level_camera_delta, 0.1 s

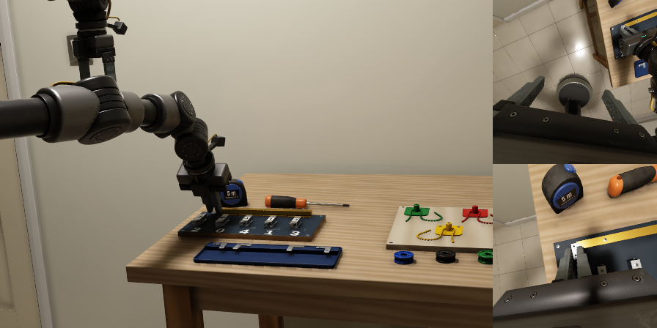R -106 441 1532, 14 87 47, 95 2 -31, 9. L -349 153 1565, 0 100 0, 63 0 -78, 110. Camera 476, -2 22 98, 100 7 0

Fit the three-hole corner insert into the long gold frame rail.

R509499497502500499498 L500500500
